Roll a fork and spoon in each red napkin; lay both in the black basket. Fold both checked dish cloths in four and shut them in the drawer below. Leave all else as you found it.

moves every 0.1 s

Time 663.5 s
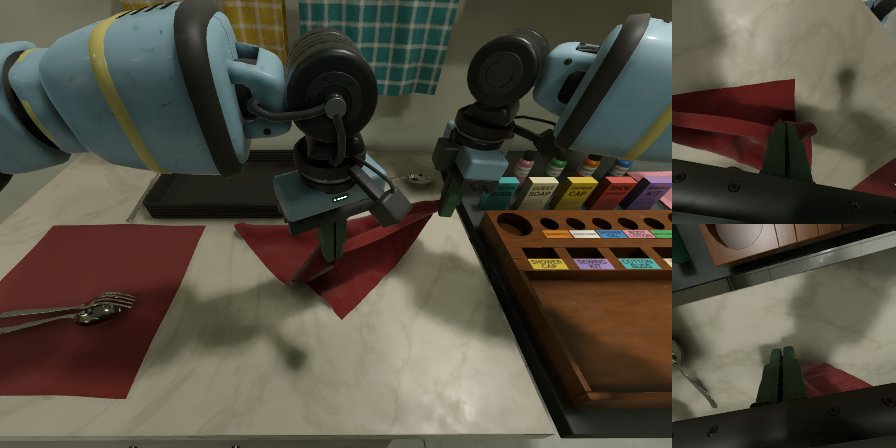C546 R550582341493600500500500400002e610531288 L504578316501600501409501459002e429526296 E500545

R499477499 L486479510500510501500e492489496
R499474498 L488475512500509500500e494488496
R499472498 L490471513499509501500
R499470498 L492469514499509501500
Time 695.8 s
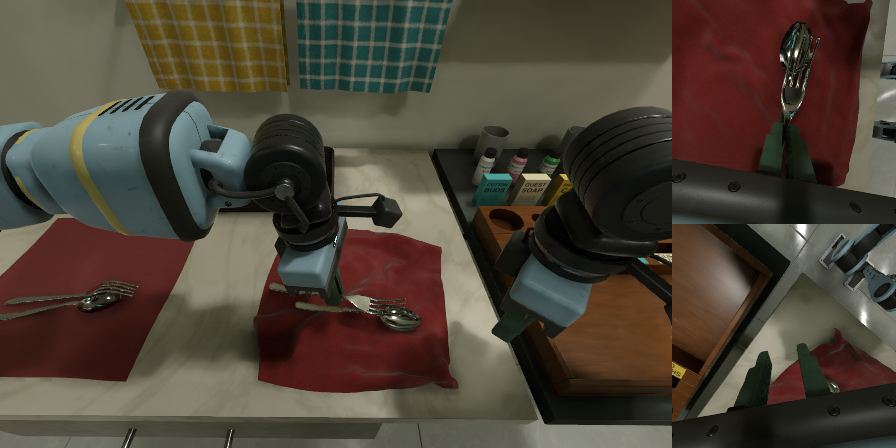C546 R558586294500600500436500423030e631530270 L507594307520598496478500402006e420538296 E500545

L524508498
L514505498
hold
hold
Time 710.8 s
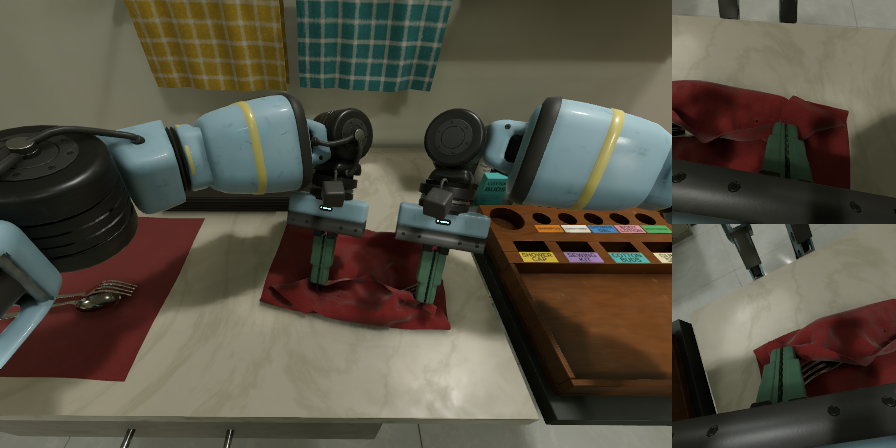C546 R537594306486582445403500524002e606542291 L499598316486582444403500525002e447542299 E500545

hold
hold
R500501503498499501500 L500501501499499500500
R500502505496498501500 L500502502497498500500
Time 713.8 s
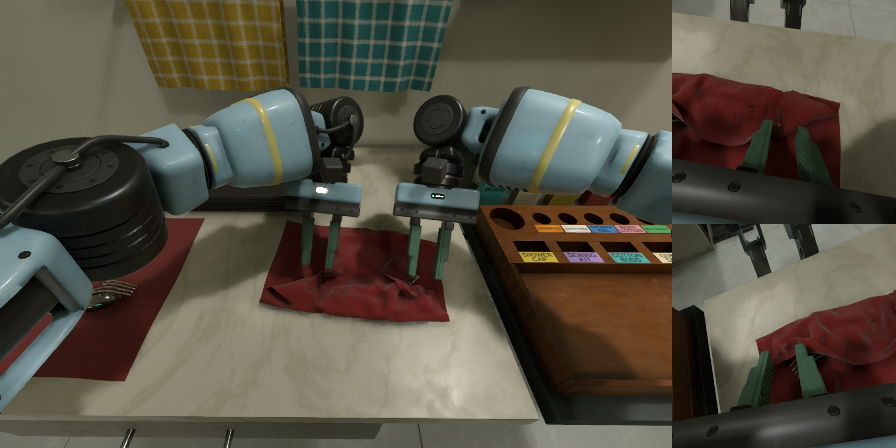C546 R538591315488575434402500518027e597543295 L498595322489576436402500518027e454544299 E500545

R502492517507500499500 L498493518506500499500e509486498
R503499523514501497500 L498496524513500498500
R503502525517502496500 L497498527516499498500
R503502526517502496500 L497499527516499497500
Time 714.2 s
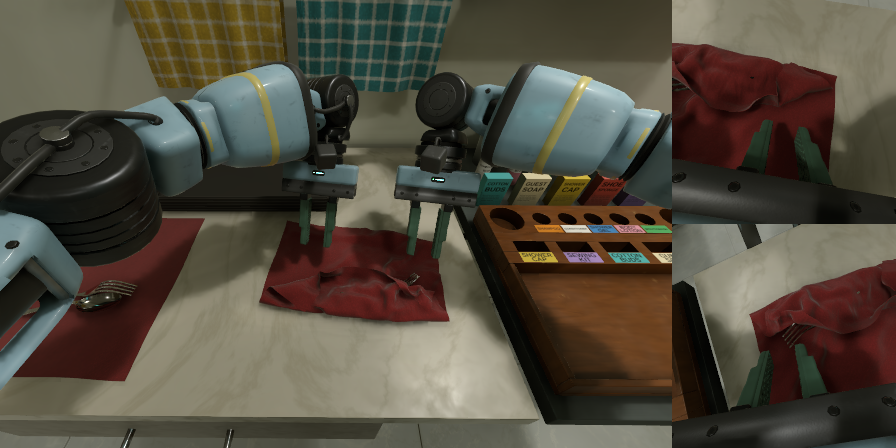C546 R539590325491586451402501520027e596539295 L497593333491587452401500517027e456539298 E500545

R503501526517502497500 L498499527516499497500
R502501526517501497500 L498499527516499497500
R503501526517501497500e501487498 L497498527516499497500
R503502525517502496500e502490498 L497499525516500497500
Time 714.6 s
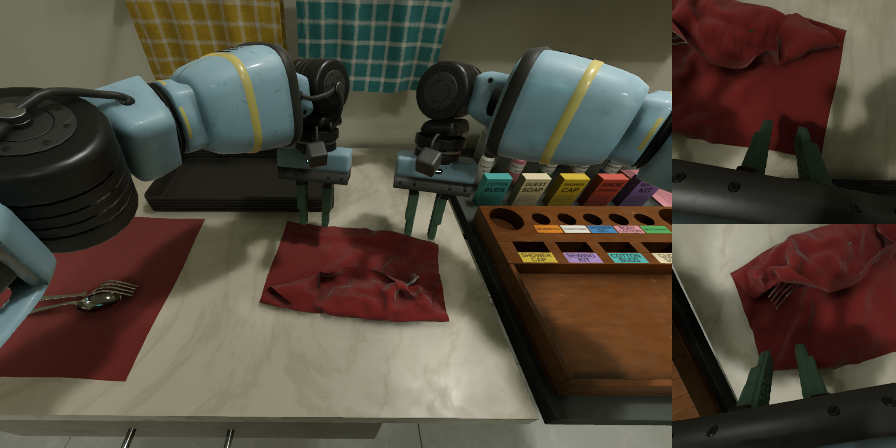C546 R540591337494596474402500522027e596535295 L496593345496596473401500516027e452535298 E500545

R502506520516502496500e504495498 L498505520516500498500
R501513512514502497500e506499498 L499512512514500498500
R500514510514502497500 L500513509514500497500
R500515508513502497500 L500513508513500497500
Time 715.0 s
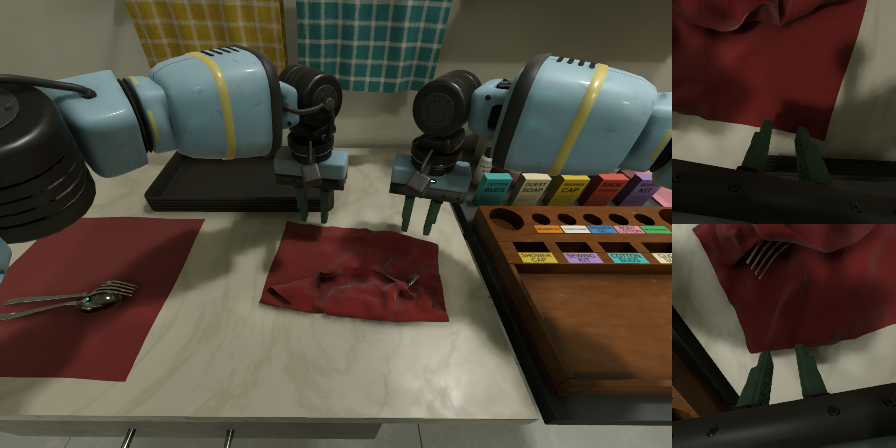C546 R541596343499600496403500525027e598533294 L496597350499600495401500516027e443532299 E500545

R500510504507502498500 L499509504507500499500
R500502502
R500500501501500500500
hold
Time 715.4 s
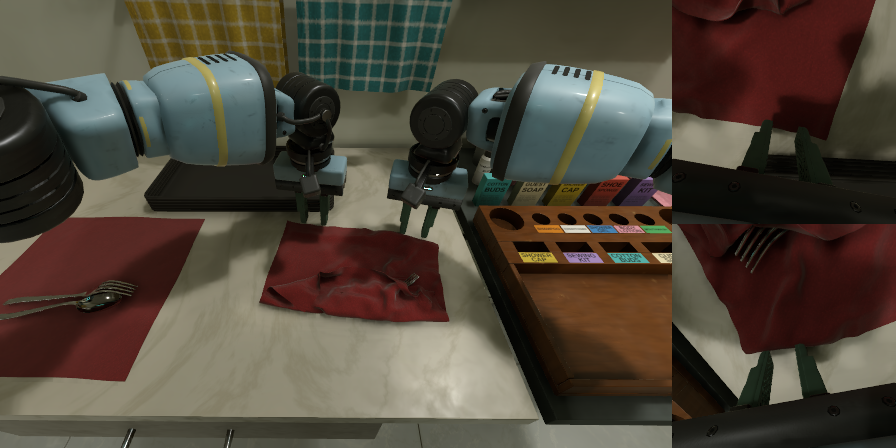C546 R541598343500600500404500526027e599534293 L495599351499600499401500516027e441532298 E500545

hold
R498503500 L498504501
R495506500 L496507502
R494508500 L494509502
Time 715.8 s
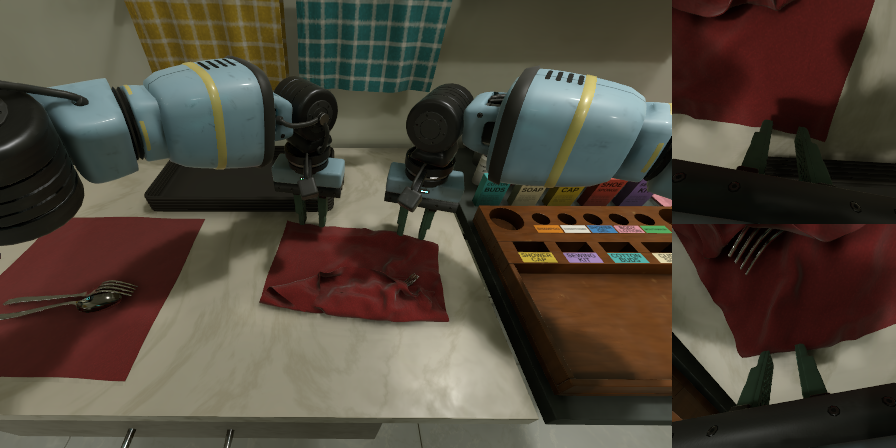C546 R539600343500600500403500526027e598535294 L494601351499600499401500516027e440533299 E500545

R495508500 L494508502
R495508500 L495508501
R494507501 L495507502
R496504501 L496504501
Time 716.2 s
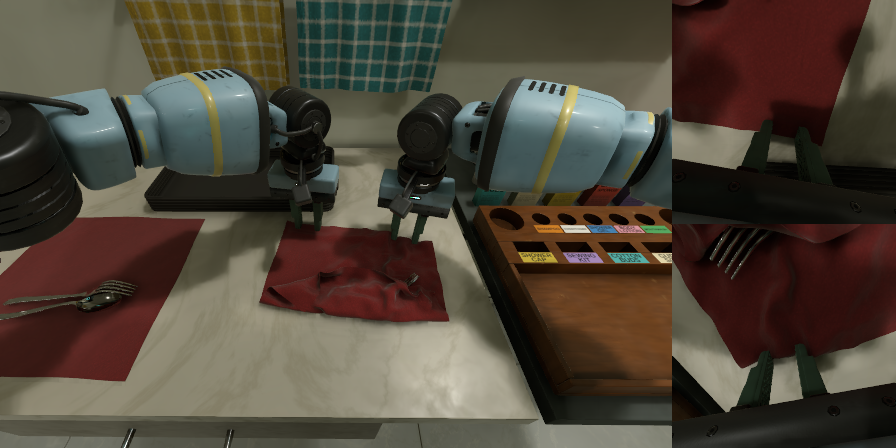C546 R537603344500600500403500526026e596536295 L492604352500600499401500516027e439534299 E500545

R499502500
L500501500
hold
hold
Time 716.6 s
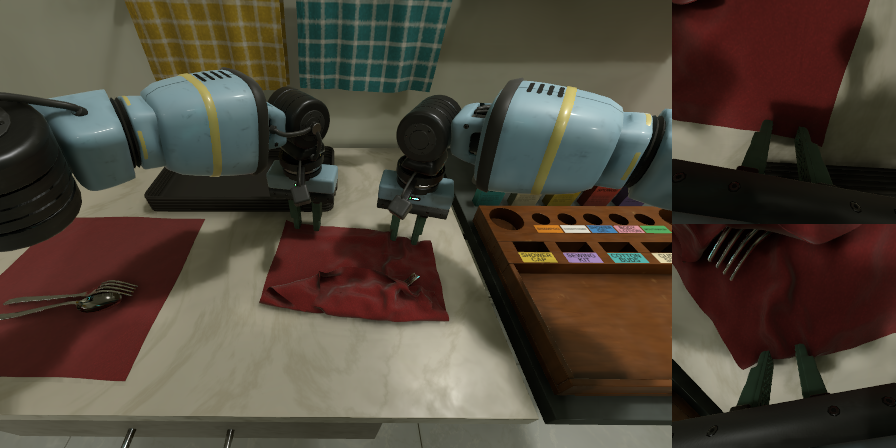C546 R537603344500600500403500526027e596537295 L492604352500600499401500516027e438535299 E500545

hold
R500501500
R500502500 L500502500
L500503500
R500502500
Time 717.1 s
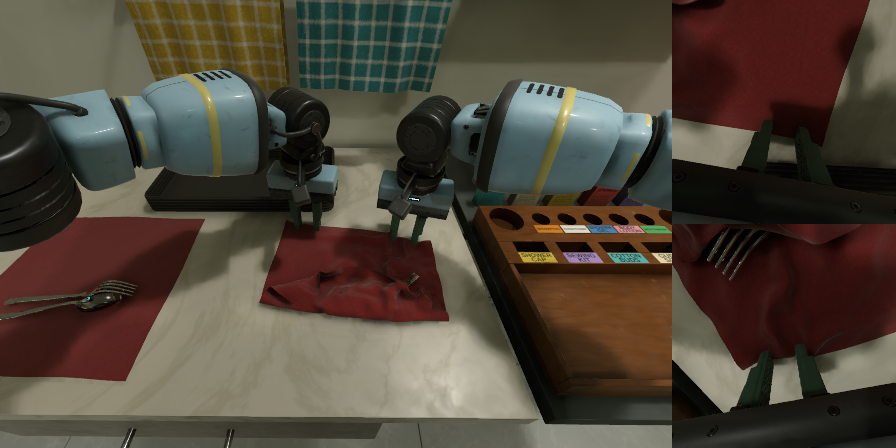C546 R537603344500600501403500526026e596537295 L492604352500600499401500516027e438535299 E500545

R500503500
L500504500
R500503500
R500504500499500500497 L500504500500500500497
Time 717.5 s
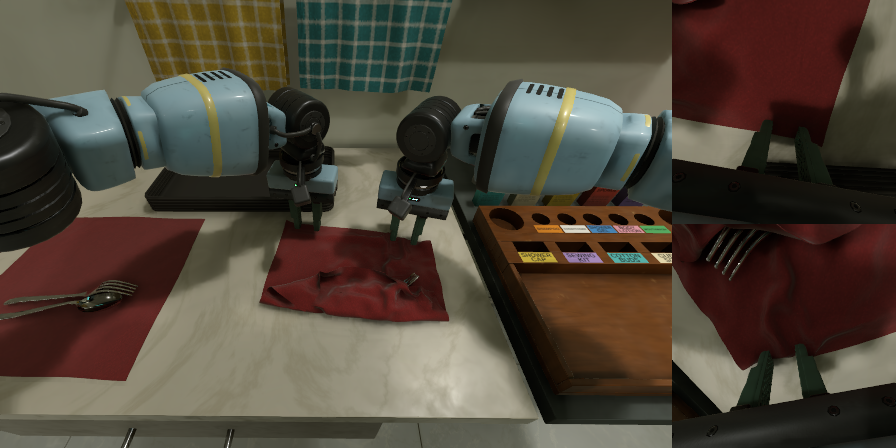C546 R537603344500600501404500526026e596537295 L492604352500600499401500516027e438535299 E500545

hold
R499503501500500500497 L501503500500500500497
L502504500
R499504501500500499497 L502504500500500500497
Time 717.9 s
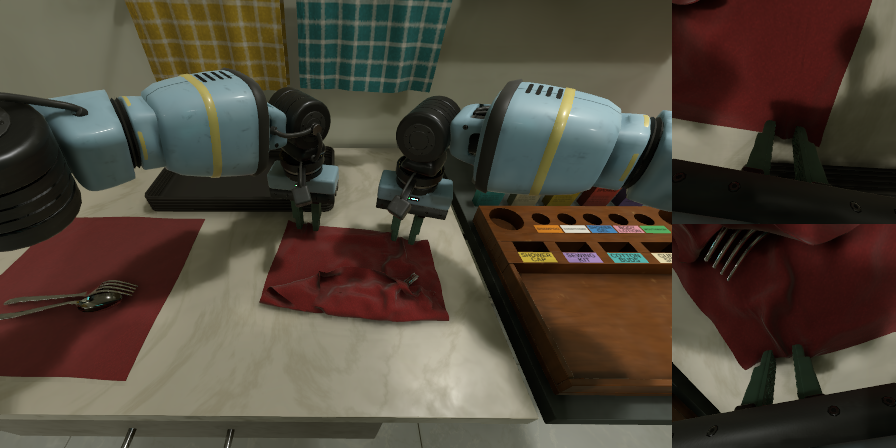C546 R537603344500600501404499526021e596537295 L492604352500600500401500516021e439535299 E500545

R498503501 L502503500
R498503500499500500497 L502504500499500500496
R498504500
R499504501500500500497 L502503499500500500497
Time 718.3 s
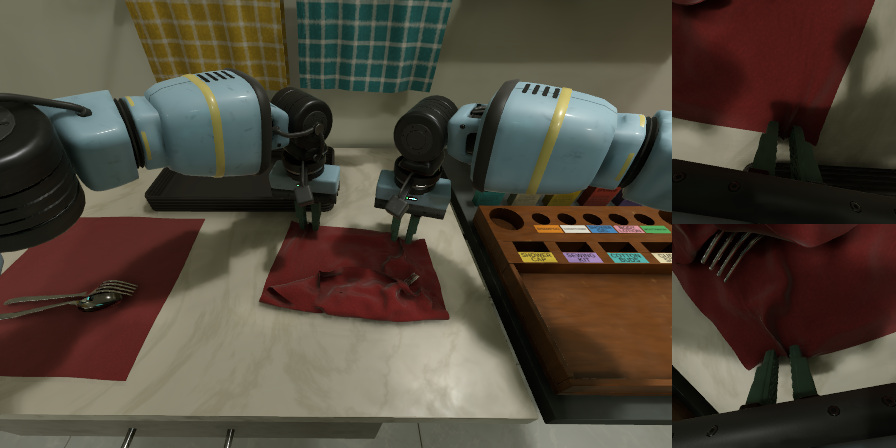C546 R536603344500600500404500526015e595537295 L493604352500600499401500516014e439535299 E500545

R498503501
R498503501500500499497 L502504500500500500497
hold
R499504501499500500497 L502504500499500500497
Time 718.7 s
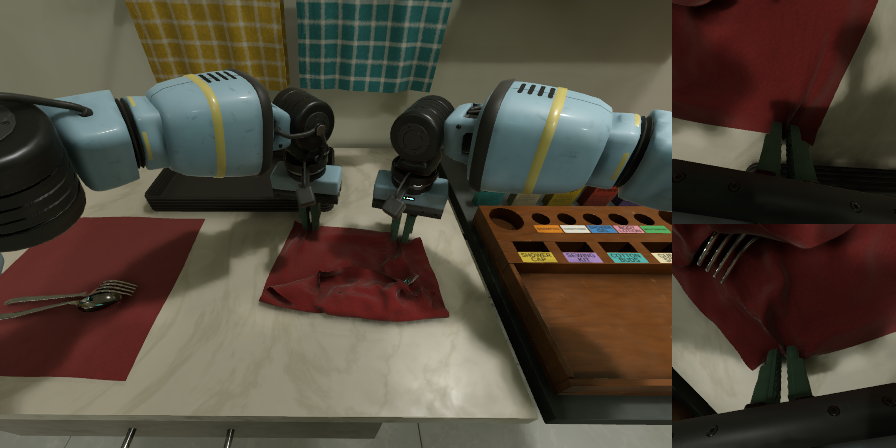C546 R535603344500600501403500526009e594537296 L493604352500600500401500516007e439535299 E500545

R499504501
R498503500500500500504 L503504500500500500504
hold
R498504501500500500495 L502504499500500500495
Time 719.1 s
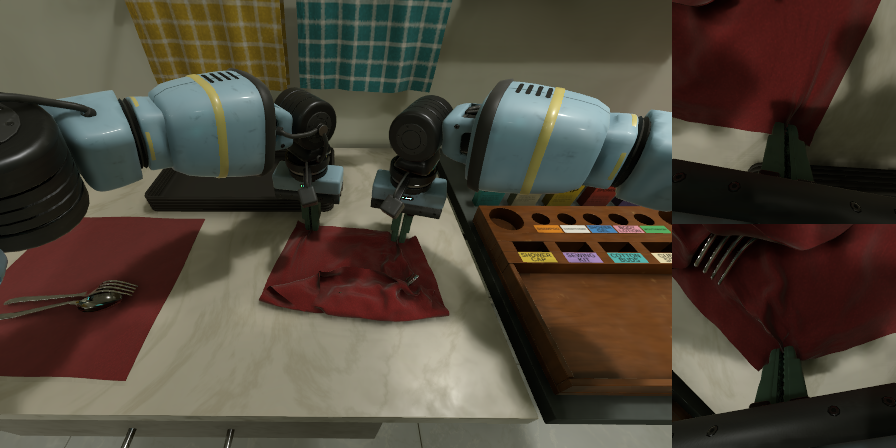C546 R535603344500600500403500526003e594537296 L494604352500600500401500516003e440535299 E500545

R498504501 L503504499
R498503501
L502504500
hold
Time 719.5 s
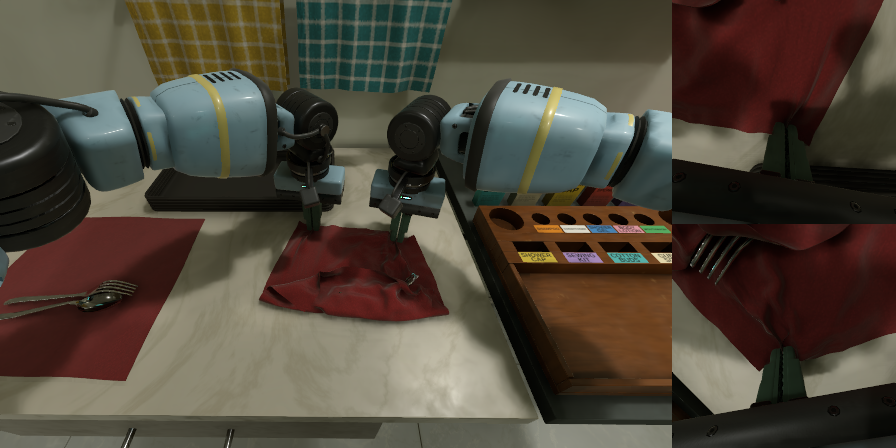C546 R534603345500600500404500526002e593537296 L495604352499600500401499516002e441535299 E500545

hold
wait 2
R499499498500499500500 L501498497
R499494496500498500500 L501493495499501499500
R499489495500498500500 L500489494
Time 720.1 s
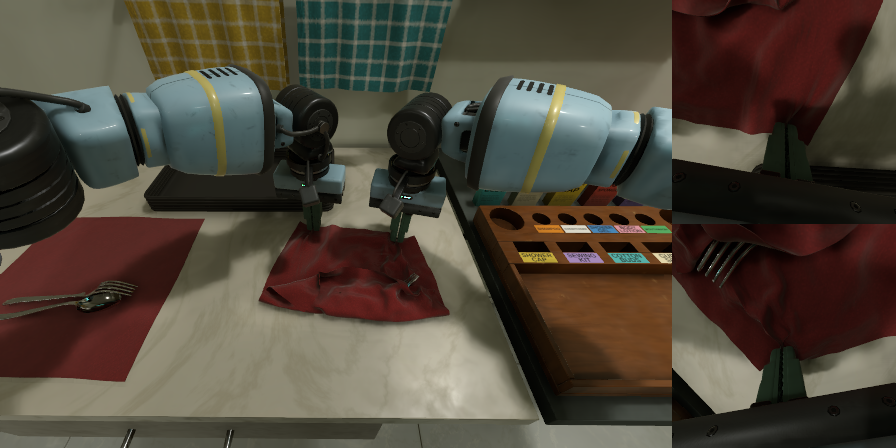C546 R534601343500600500403500524002e594537295 L495602350500600499401500516002e439534299 E500545

R499487494499498500500 L500487493
R499488491498498500500 L499488490499500500500
R499489488497498500500 L499489486497500501500
R499489487497498501500 L499489484497500501500
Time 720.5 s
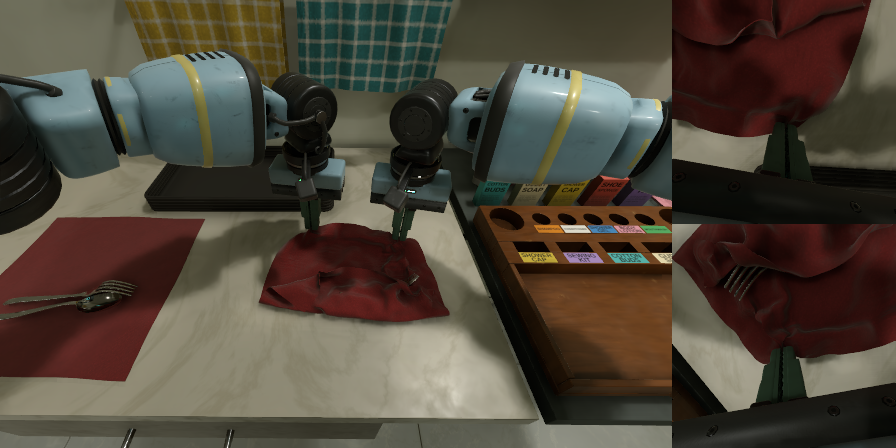C546 R533596339500600497402500522002e595534295 L495597345500600497401500516002e437530298 E500545

R499488486497498501500 L499488483497500501500
R499488486497499501500 L499488483496500500500
R499489486496499500500 L499489483496500500500
R499493484496498500500 L499493480497499501500
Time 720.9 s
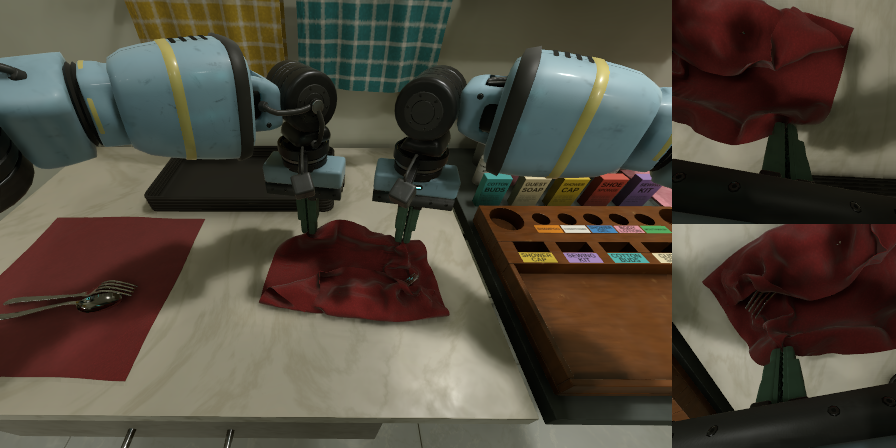C546 R533591333499600493402500519002e598532294 L494592338499600492401501516002e433527297 E500545

R499496480497498501500 L499496477497499501500
R499497479497498501500 L499497476497499500500
R499497480497498500500e506495497 L499498476497498500500e493498499
R499497480497497500500e505494497 L498498476496498501500e491493496
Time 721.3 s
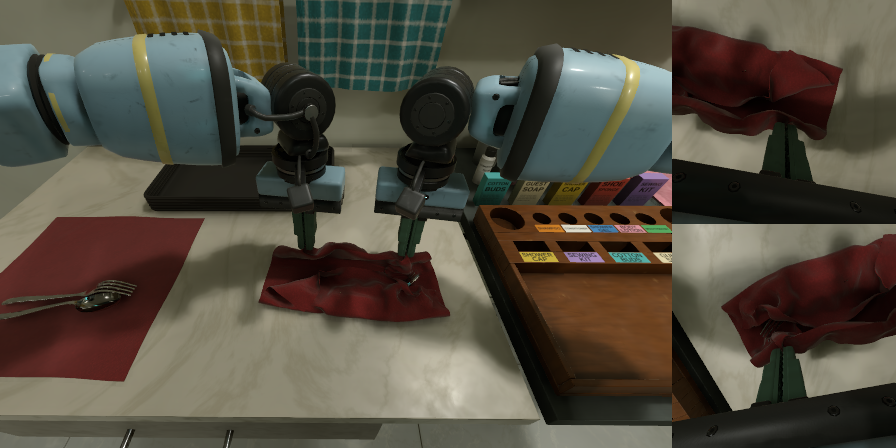C546 R532589324499599489401500516002e601530292 L494590327499599488401500514002e429524296 E500545

R499497480497497501500 L498498475496499501500
R500499482497498501500 L499499479498499500500
R500503484498498500500 L499504481498498500500
R499503486498498500500 L499504483498498500500
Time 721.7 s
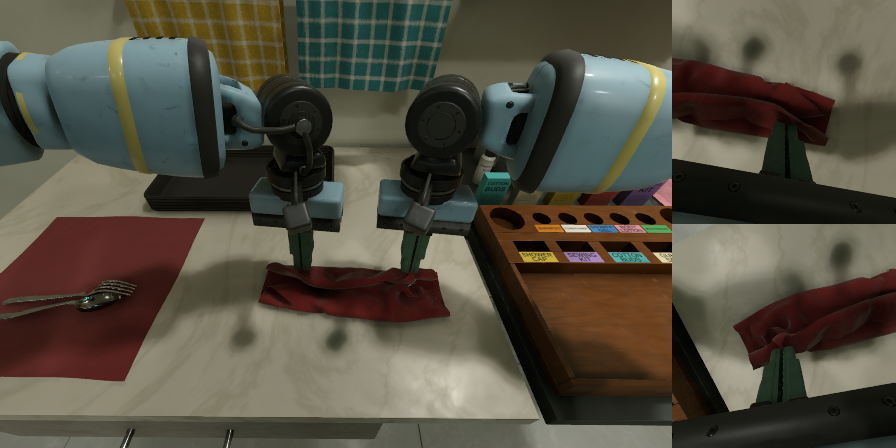C546 R532589316498599485401500512002e603530291 L494591318499599485401501511002e425523295 E500545

R499503486498498500500 L499504483498499500500
R499503486498498500500 L499504483498499500500
R499503487498498500500 L499504484498498501500
R500502492499498500500 L500502490
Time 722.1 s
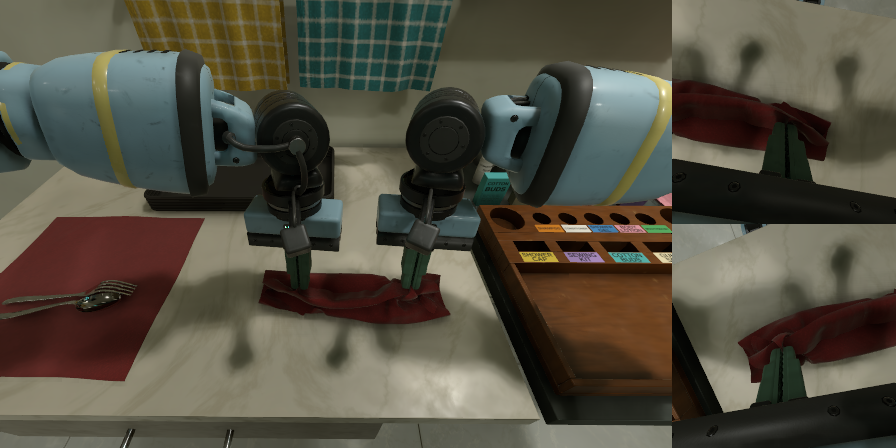C546 R532591310499598482400500509002e604531291 L493592311498598482400500509002e423523294 E500545

L500501497
R500500500
hold
hold
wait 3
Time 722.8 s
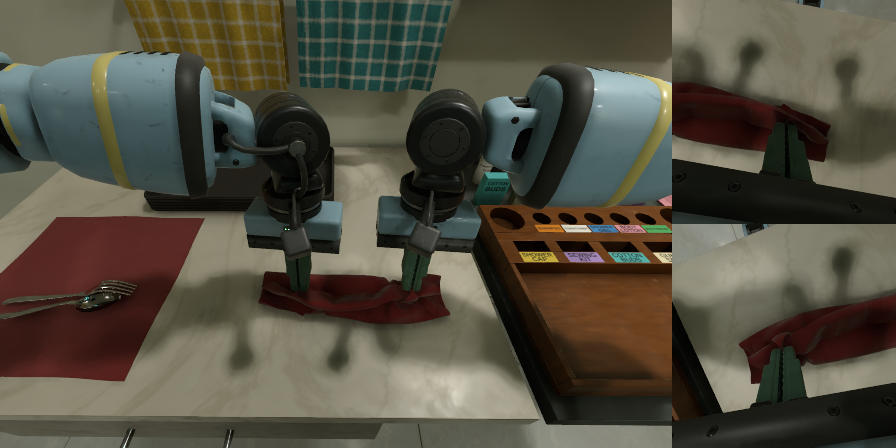C546 R532591310499598482400500509002e604532291 L493592311498598482400500509002e423523294 E500545

hold
hold
hold
hold
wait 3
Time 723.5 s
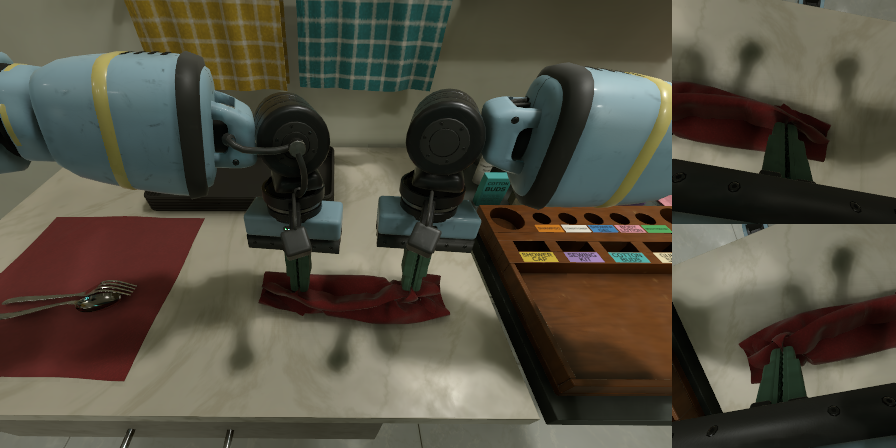C546 R532591310499598482400500509002e604532291 L493592311498598482400500509002e423523294 E500545

hold
hold
hold
hold
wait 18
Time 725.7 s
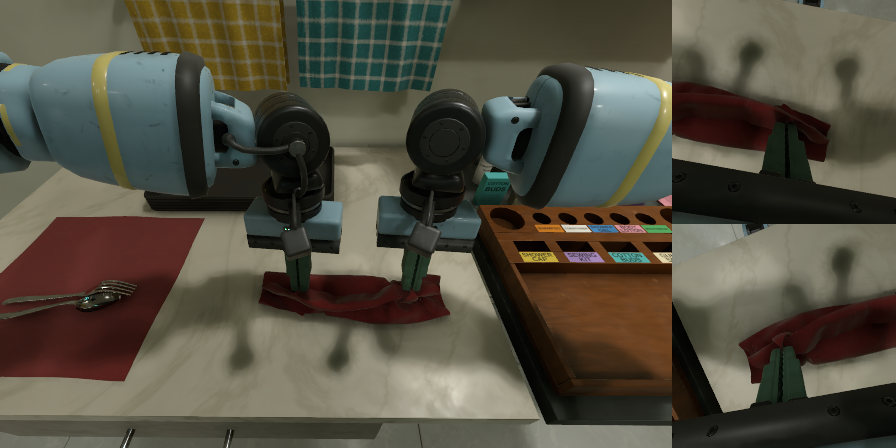C546 R532591310499598482400500509002e604532291 L493592311498598482400500509002e423523294 E500545

hold
hold
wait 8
R500500499 L500500499
R500501495 L500501494
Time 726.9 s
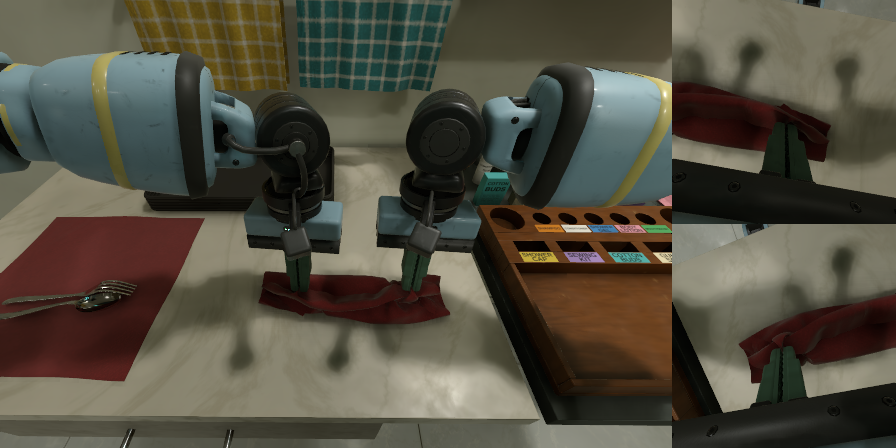C546 R532591310499598482400500509002e604532291 L493592310498598482400500509002e423523294 E500545

R500503491500499500500 L500503489500499500500e497496498
R500503490500498500500 L500504487500498500500
R500503490 L499504487
R500503489500499500500e503498498 L499503487500499500500
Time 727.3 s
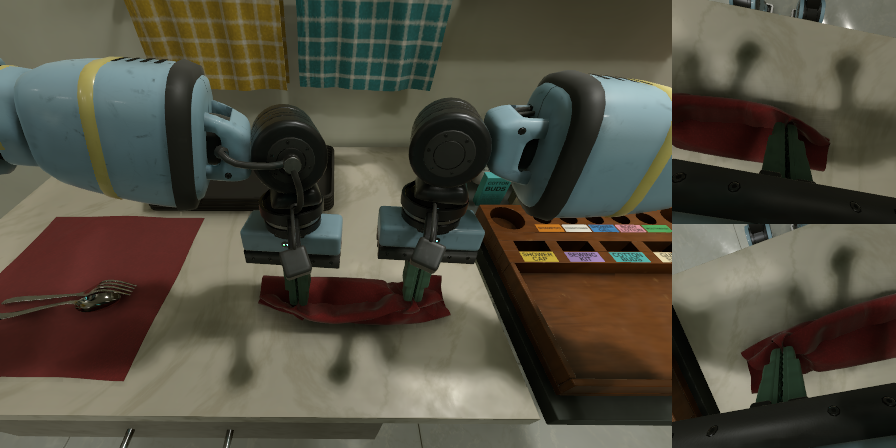C546 R532592306499598483400500507002e605532290 L493594305499598482400500507002e422522293 E500545

R500503489500498500500e501498499 L500504487500498500500
R500504491e503500499 L500505488
R500506491e502502500 L500507489
R500506491500499500500 L500507489
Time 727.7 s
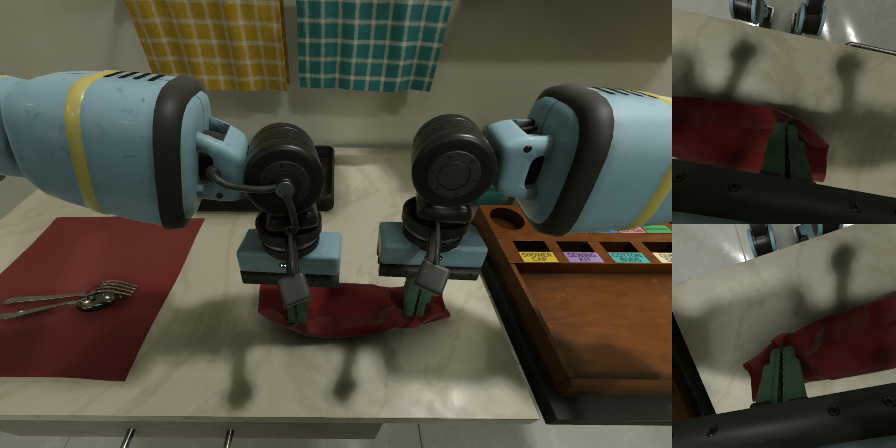C546 R532594301499598483400500505002e606532290 L493596300499598482400500506002e421522293 E500545

R500506491 L500508489500499500500
R500506492 L500508489
R500506492499499500500 L500507491500499500500
R500503495 L500504494
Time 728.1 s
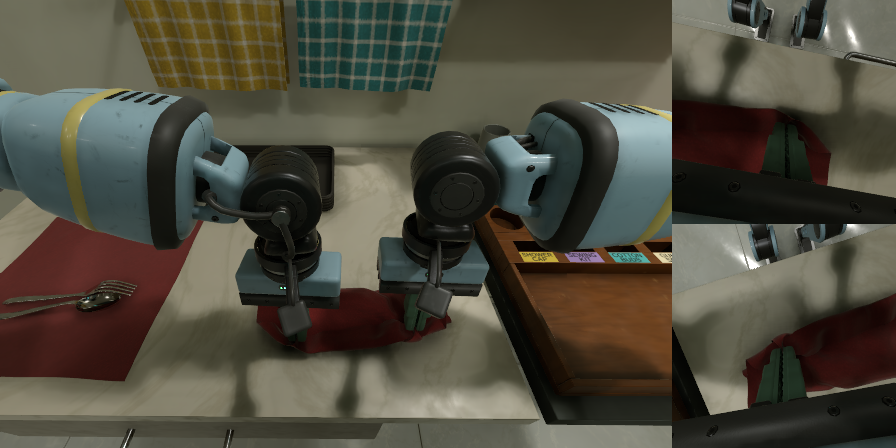C546 R532597298500598482400500504002e607533290 L493599295499598482400500504002e420523293 E500545

R500501498
hold
hold
hold
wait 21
